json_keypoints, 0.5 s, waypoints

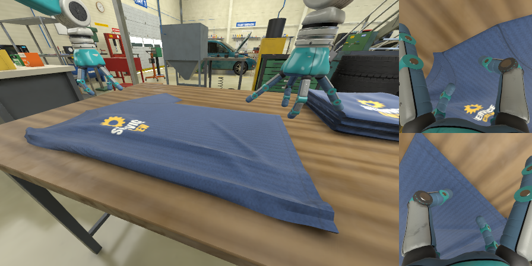R 537 -22 77, 1 0 -100, -99 -14 -1, 57, tips 0 -36 123, 96 0 108, 0 35 123, -96 0 109. L 451 587 76, 0 -1 -100, 99 14 0, 57, tips 0 36 123, 94 0 111, 0 -35 123, -95 0 110. Base. Head 26 32. Camera 158 39 196, 77 37 -52, 44 -90 0
{"right": {"points": [536.4, -22.5, 196.6, 575.6, -16.8, 76.9, 498.9, -27.7, 76.3], "thumb": [0.0, -35.6, 123.0], "index": [96.3, 0.0, 108.3], "middle": [0.0, 35.2, 123.4], "ring": [-95.9, 0.0, 108.9]}, "left": {"points": [451.4, 588.3, 195.6, 489.7, 592.6, 75.6, 413.2, 581.9, 75.6], "thumb": [0.0, 35.6, 122.9], "index": [93.9, 0.0, 110.7], "middle": [0.0, -35.1, 122.8], "ring": [-95.1, 0.0, 109.6]}, "base": [0.0, 0.0, 0.000], "head": [0.452, 0.551]}

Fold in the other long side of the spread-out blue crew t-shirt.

{"right": {"points": [560.0, -15.8, 135.5, 599.3, -10.1, 15.8, 522.1, -21.1, 15.3], "thumb": [0.0, -35.5, 123.2], "index": [96.1, 0.0, 108.5], "middle": [0.0, 35.3, 123.1], "ring": [-95.7, 0.0, 109.0]}, "left": {"points": [468.5, 589.6, 134.8, 506.6, 594.0, 14.8, 430.7, 583.3, 14.8], "thumb": [0.0, 35.3, 122.9], "index": [96.3, 0.0, 108.2], "middle": [0.0, -35.5, 122.7], "ring": [-96.8, 0.0, 108.0]}, "head": [0.451, 0.551]}
